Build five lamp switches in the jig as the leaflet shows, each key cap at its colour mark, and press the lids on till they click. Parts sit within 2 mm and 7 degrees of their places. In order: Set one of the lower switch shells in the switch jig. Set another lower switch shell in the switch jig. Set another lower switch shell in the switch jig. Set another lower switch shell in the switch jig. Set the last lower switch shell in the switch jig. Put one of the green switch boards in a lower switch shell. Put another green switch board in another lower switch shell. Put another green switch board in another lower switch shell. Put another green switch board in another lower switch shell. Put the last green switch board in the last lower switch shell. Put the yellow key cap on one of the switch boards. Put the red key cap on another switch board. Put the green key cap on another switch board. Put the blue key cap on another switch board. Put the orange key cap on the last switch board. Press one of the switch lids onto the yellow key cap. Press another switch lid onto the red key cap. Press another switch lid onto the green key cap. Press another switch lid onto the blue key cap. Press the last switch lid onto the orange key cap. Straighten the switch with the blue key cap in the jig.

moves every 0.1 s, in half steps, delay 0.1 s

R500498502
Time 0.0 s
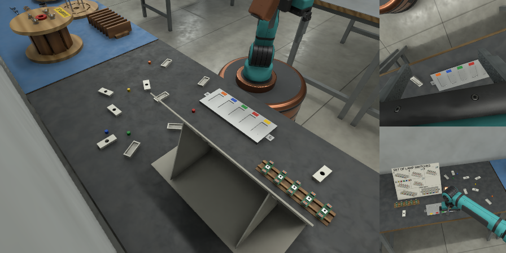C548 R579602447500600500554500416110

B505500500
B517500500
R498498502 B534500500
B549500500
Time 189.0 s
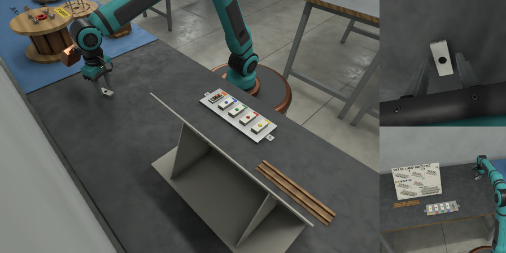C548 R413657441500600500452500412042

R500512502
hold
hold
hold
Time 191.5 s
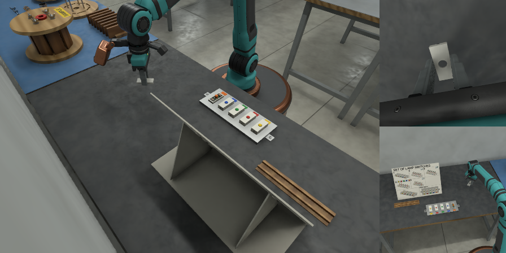C548 R459642435499600500502500400025

R653498484500452498500
R652498484500452498500
R652498484500454498500
R652496484498454498500
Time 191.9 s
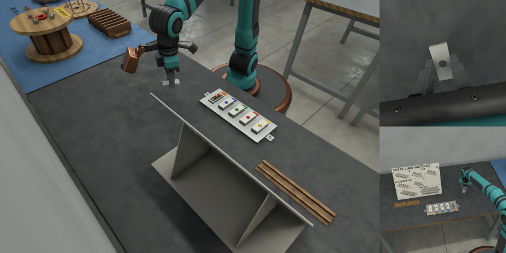C548 R484642432499600500529501404025

R652498484500454498500
R650502485500452498500
R640510486500456498500
R624520487500460498500
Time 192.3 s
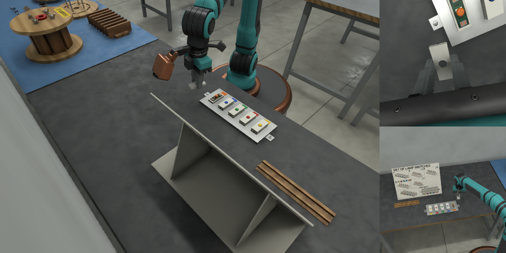C548 R508643430499600501553501415025

R592532492498472498500
R562540494498482498500
R532540497
R514530500500496498500
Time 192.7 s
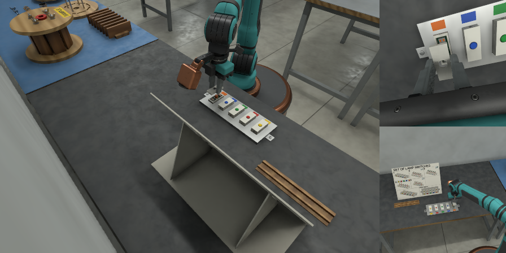C548 R523648428499600500566500425025

R504516501
hold
hold
hold
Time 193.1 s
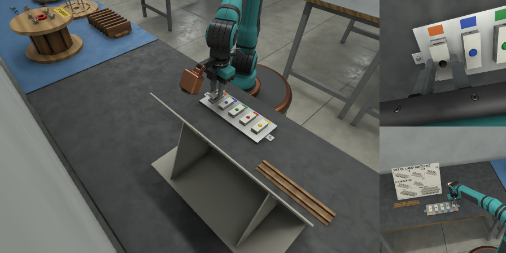C548 R524651428500600500567500425025

R500498502
hold
hold
R499498504
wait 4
R502504502
R502512502
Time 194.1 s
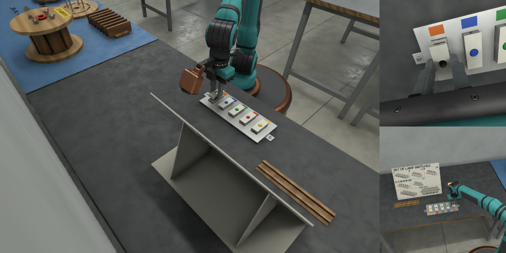C548 R524651428500600500567500425025

R502516502
R502516502
R500512502500500500500
R500510502
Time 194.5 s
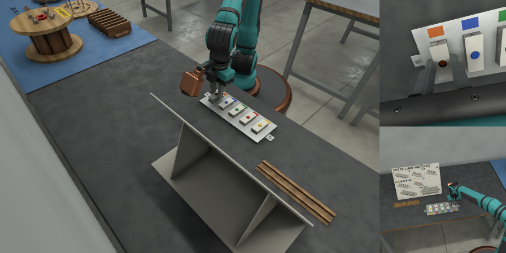C548 R524654428500600500567500425025

R500510502
R500514502
R501516504
R501520504
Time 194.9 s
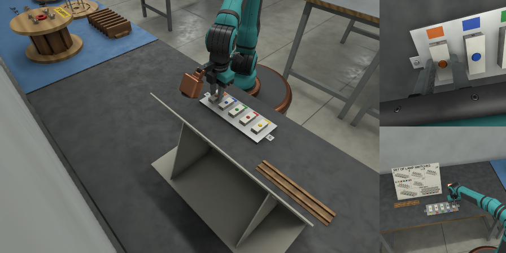C548 R524655428500600500567500425025

hold
hold
R500510502
R500500502
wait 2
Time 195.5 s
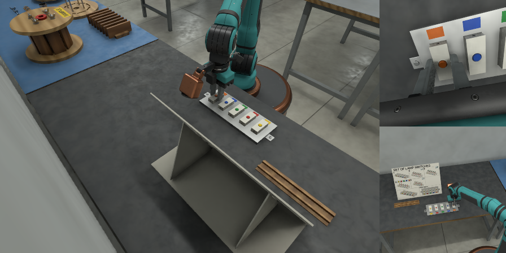C548 R524655428500600500567500425025

hold
R500496502
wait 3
R500498502500500500512
hold
hold
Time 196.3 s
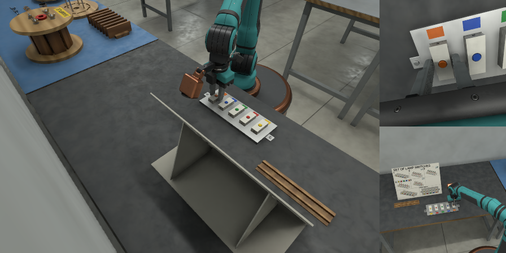C548 R524655428500600500567500425038

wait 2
R501490504
R503478504500500500540
R503458504498500500540
R503438504498500500540
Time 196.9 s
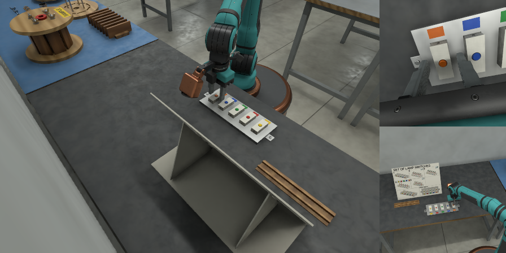C548 R524654428500600501567500425056

R507416507498500500540
R514402512500500500524
R522396521
R527400526
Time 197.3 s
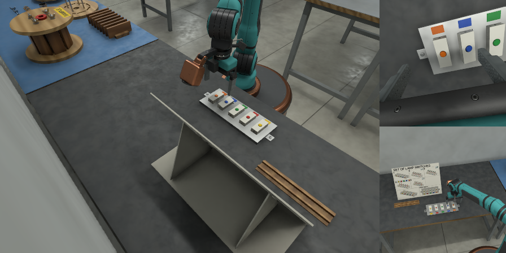C548 R525641429500600500566500425110

R527418526
R524436522
R517456517
R513472514
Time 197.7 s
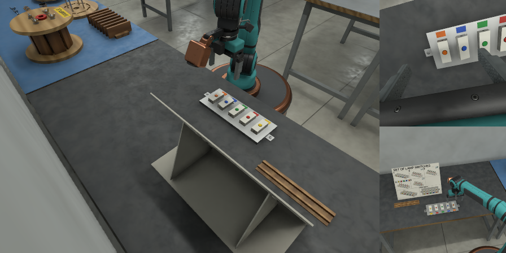C548 R529628433500600500567500425110

R508484509
hold
R503494504
hold
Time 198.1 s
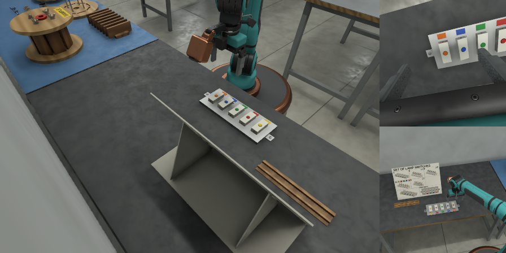C548 R530626434500600500567500425110

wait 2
R503506493502500502460
R505518483503500504460
R508536464507500505460
R510552450510500509460
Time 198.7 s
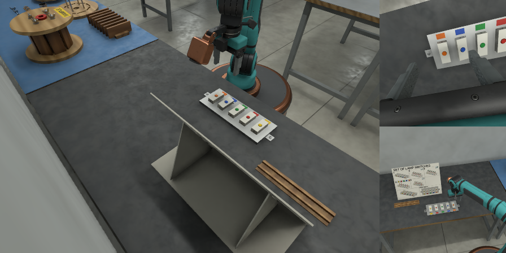C548 R531627432499600501566501425072

R512574437514500512476
R511590433517498515500
R509592444517498517500
R503584461515498516500
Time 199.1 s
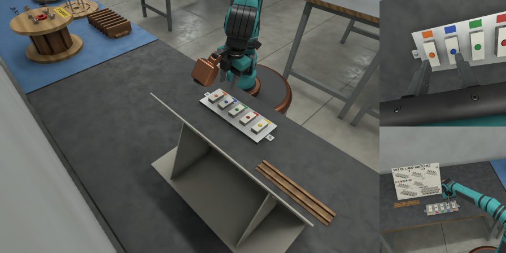C548 R532639422493599509566512426040

R501568482
R497556494
R496542503
R497530505
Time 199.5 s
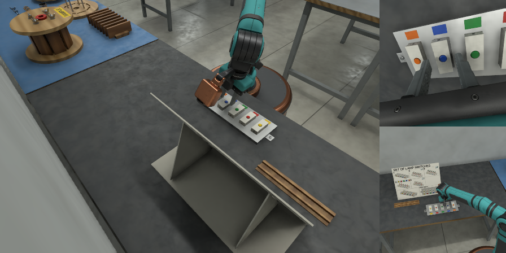C548 R533651418487598514566519427040

R499520504500500500500
R499512504
hold
hold
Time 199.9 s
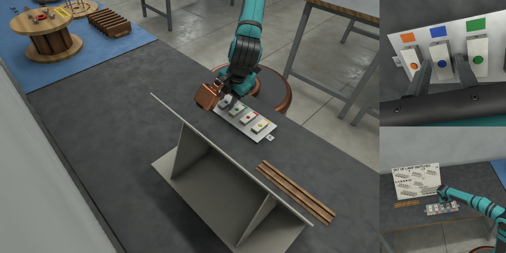C548 R532655419487598515566519427040

hold
R500498502500500500475
hold
hold
hold
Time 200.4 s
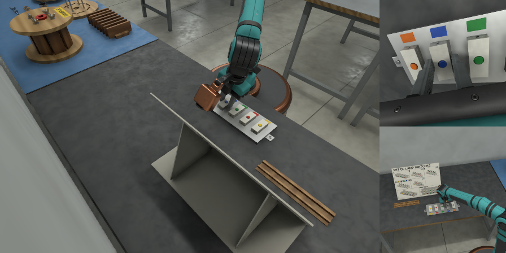C548 R532655419487598515566519427025

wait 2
R502496502
R502496500500502500500
R504496497
R506496497500502498500
R504496499495500495500
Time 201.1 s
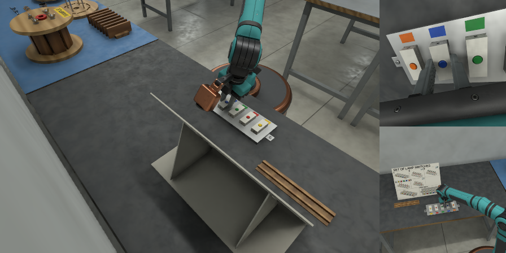C548 R532655418487598515565519427025

R504498499491500493500
R502498502486500488500
R500500502484500487500
R500500502483500485500
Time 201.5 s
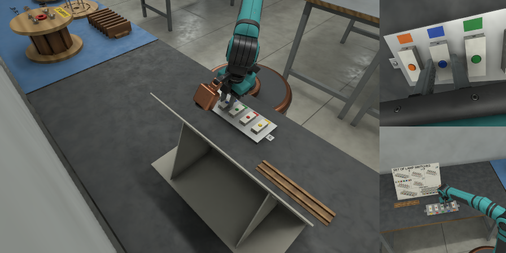C548 R533655418492599510566513426025

R500500502484500487500
R500500502488500490500
R500502502491500493500
hold
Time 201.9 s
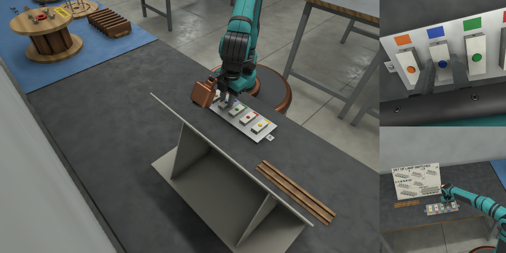C548 R532656418499600502567502426025

R500500502
hold
hold
R500498502500500500500
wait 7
R500498502500500500512
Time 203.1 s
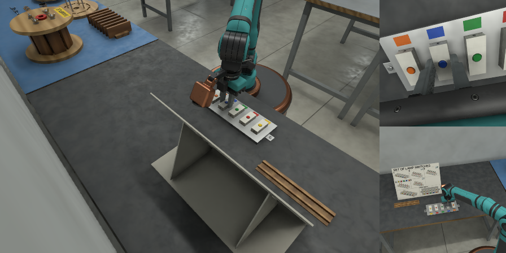C548 R532656418500600501567501426025

hold
hold
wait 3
R500494502
R500486502
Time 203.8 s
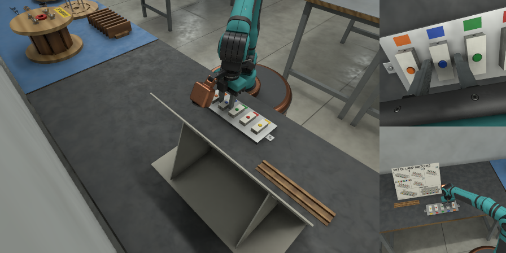C548 R532656418500600501567501426037

R501474504498500498540
R503452504498500498540
R503432506500500500540
R510410510500500500540
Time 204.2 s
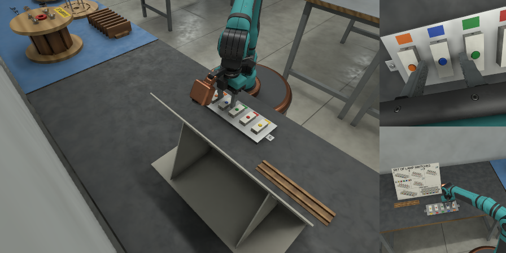C548 R532653418500600501567500426063

R517396515500500500529
R524396522
R527406526
R527426526
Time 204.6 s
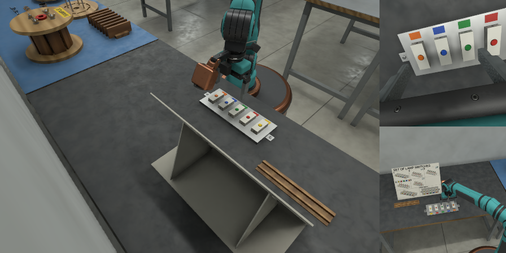C548 R534638420500600501567500426110

R522442523
R517460517
R512474512
R507486507
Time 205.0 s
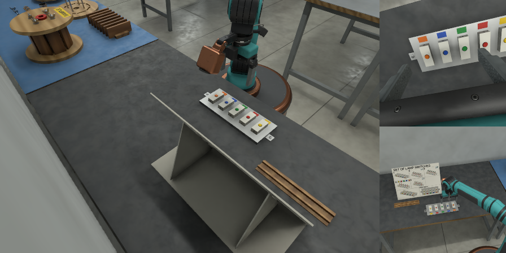C548 R538627424500600501567500426110

hold
hold
hold
hold
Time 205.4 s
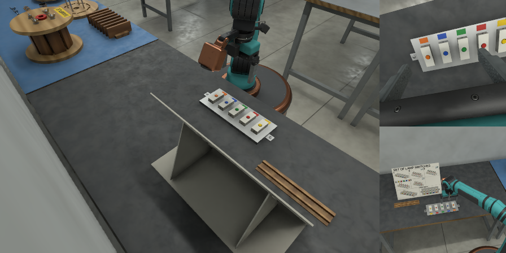C548 R539626424500600501567500426110

hold
hold
hold
hold
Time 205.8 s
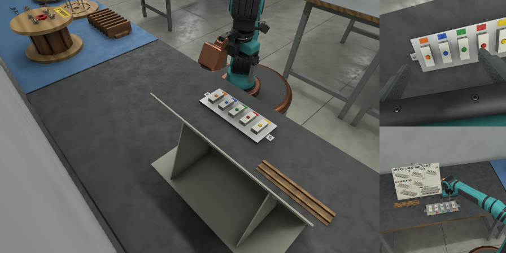C548 R539626424500600501567500426110

hold
hold
hold
hold
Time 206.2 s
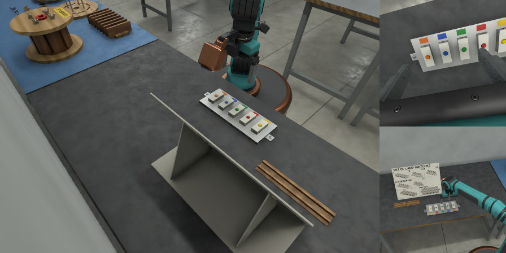C548 R539626424500600501567500426110

done
